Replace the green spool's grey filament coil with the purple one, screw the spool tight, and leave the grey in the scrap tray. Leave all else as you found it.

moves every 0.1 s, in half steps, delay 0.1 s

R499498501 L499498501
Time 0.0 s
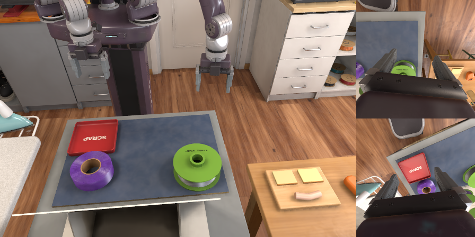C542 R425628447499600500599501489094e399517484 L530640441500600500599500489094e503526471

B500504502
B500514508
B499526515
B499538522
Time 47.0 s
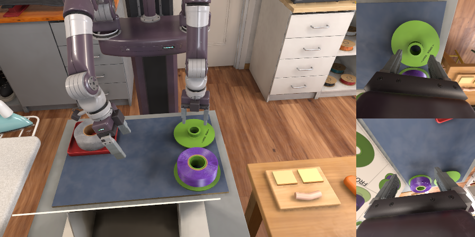C542 R458653388531595500501500600094e432559445 L514669430500600500599500488068e515550464

hold
hold
L499522501500480500500
L499548501500458500500
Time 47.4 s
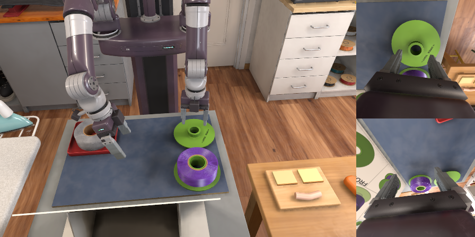C542 R458653388531595500501500600094e432559445 L514671429500600500600500495068e515552463

L500550503500444500500
L500540503500438500500
L500530503497446500500
L499520501497460500500
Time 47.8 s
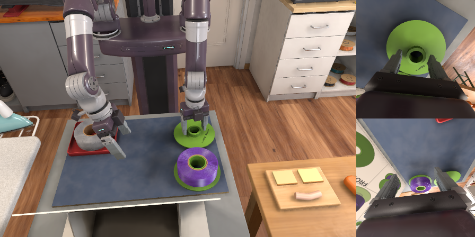C542 R458653388531595500501500600094e432559445 L514681430500600500593500537068e515560459

L499510501500476500500
L500504500500490500500
hold
hold
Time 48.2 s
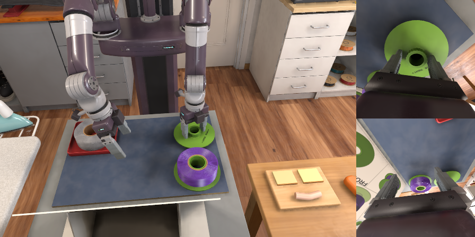C542 R458653388531595500501500600094e432559445 L514682429500600500588500547068e515561458

L500498503
hold
L500498503500500500460
L500498503500500500460
L501498501500500500460
L500498500500500500490
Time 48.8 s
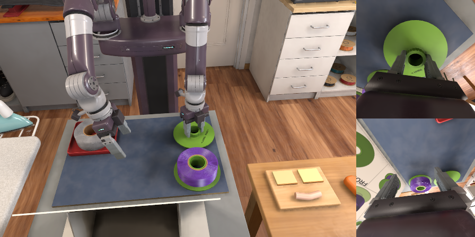C542 R458653388531595500501500600094e432559445 L514682430500600500588500547049e515561458

L499494501500498500490
L499478501500494500490
L500460503500486500500
L500442503500464500500
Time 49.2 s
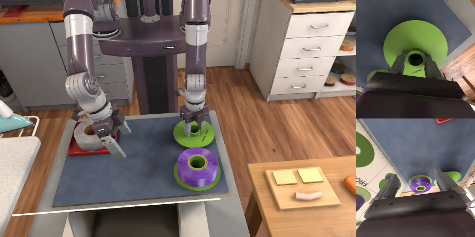C542 R458653388531595500501500600094e432559445 L514679429500600500586500550049e515558460

L500432503500448500500
L499438501500452500500
L499454501500462500500
L500474500500478500500
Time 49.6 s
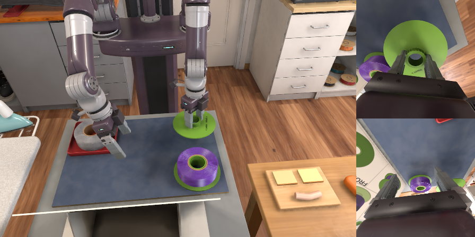C542 R458653388531595500501500600094e432559445 L514666430500600500564500576049e515548465

hold
hold
L500498503
L500498500500498500500
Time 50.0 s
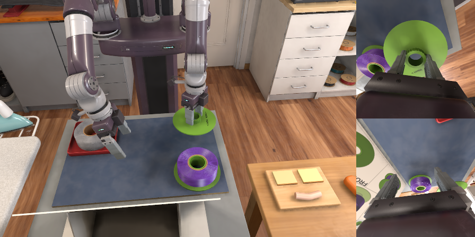C542 R458653388531595500501500600094e432559445 L514664429500600500560500580049e515547466

L500498486500482500500
L500498467500460500500
L501498446500440500500
L502498431499424501500
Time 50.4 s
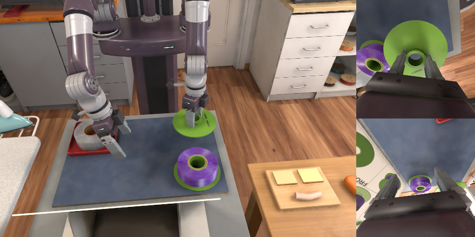C542 R458653388531595500501500600094e432559445 L514664424500600501541499591049e515550462

L502498425497414500500
L502496422497408500500
L502496419497408500500
L502496419497408500500
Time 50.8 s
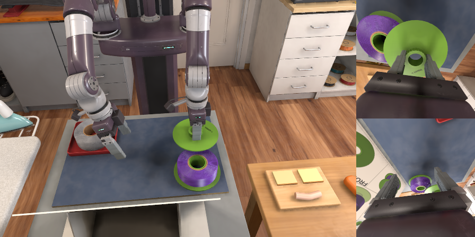C542 R458653388531595500501500600094e432559445 L514664409500600501483499599049e515556457

L502498419497408500500
L502498425497412500500
L501506446497420500500
L501512470497432500500
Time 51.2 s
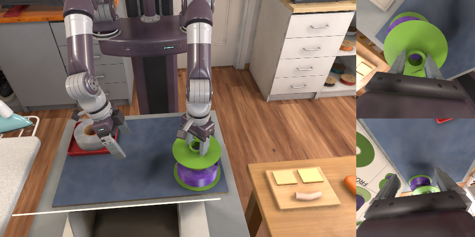C542 R458653388531595500501500600094e432559445 L514664389500600501418500558049e516571448

L501514487497450500500
L501512499499464499500
L500506503500480500500
L499502501500492500500
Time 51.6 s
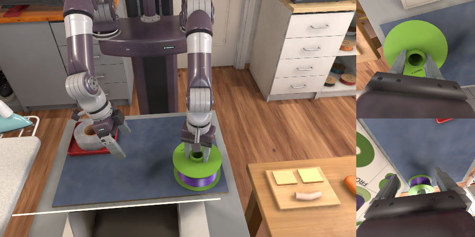C542 R458653388531595500501500600094e432559445 L514668387500600500403500526049e516575447

hold
L500498503
hold
hold
hold
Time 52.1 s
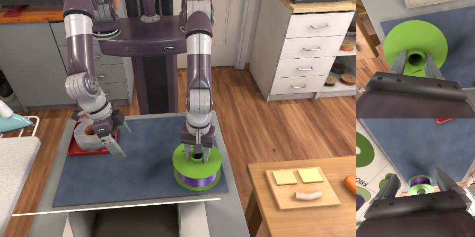C542 R458653388531595500501500600094e432559445 L514668386500600500403500524049e515576446

hold
L501502501
L503506503
L503508503
L501508501
